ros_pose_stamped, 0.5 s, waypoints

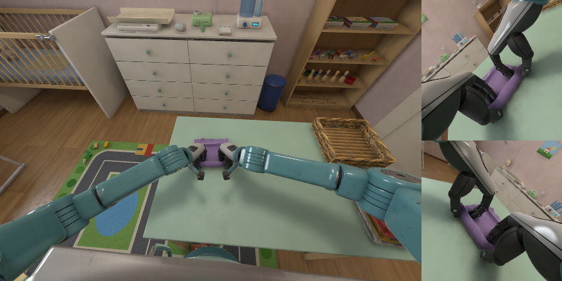R 478 -17 797, 3 12 -99, 89 45 8, 22, tips 15 26 124, 21 62 126, 4 65 125. L 466 76 797, 4 -10 -99, -96 26 -7, 24, tips 15 -27 124, 21 -67 125, 4 -64 125. Base. Camera 136 7 1374, 61 5 -79, 9 -100 0
right_pose: {position: {x: 0.4780, y: -0.0173, z: 0.7966}, orientation: {x: -0.523, y: -0.850, z: -0.058, w: 0.016}}
right_gripper: {position: 0.0220}
right_thumb: {thumb_x: 0.0155, thumb_y: 0.0264, thumb_z: 0.1242}
right_index: {index_x: 0.0207, index_y: 0.0619, index_z: 0.1257}
right_middle: {middle_x: 0.0043, middle_y: 0.0649, middle_z: 0.1254}
left_pose: {position: {x: 0.4665, y: 0.0762, z: 0.7969}, orientation: {x: 0.607, y: -0.793, z: 0.055, w: 0.014}}
left_gripper: {position: 0.0237}
left_thumb: {thumb_x: 0.0154, thumb_y: -0.0266, thumb_z: 0.1241}
left_index: {index_x: 0.0207, index_y: -0.0667, index_z: 0.1249}
left_middle: {middle_x: 0.0044, middle_y: -0.0640, middle_z: 0.1255}
base: {forward: 0.0000, left: 0.0000, turn_left: 0.000}

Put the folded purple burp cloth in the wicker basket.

right_pose: {position: {x: 0.4827, y: -0.0154, z: 0.7958}, orientation: {x: -0.523, y: -0.850, z: -0.061, w: 0.013}}
right_gripper: {position: 0.0054}
right_thumb: {thumb_x: 0.0152, thumb_y: 0.0338, thumb_z: 0.1243}
right_index: {index_x: 0.0207, index_y: 0.0503, index_z: 0.1250}
right_middle: {middle_x: 0.0043, middle_y: 0.0552, middle_z: 0.1255}
left_pose: {position: {x: 0.4719, y: 0.0750, z: 0.7960}, orientation: {x: 0.609, y: -0.791, z: 0.065, w: 0.007}}
left_gripper: {position: 0.0100}
left_thumb: {thumb_x: 0.0147, thumb_y: -0.0333, thumb_z: 0.1242}
left_index: {index_x: 0.0207, index_y: -0.0609, index_z: 0.1249}
left_middle: {middle_x: 0.0044, middle_y: -0.0542, middle_z: 0.1246}
base: {forward: 0.0000, left: -0.0001, turn_left: 0.000}
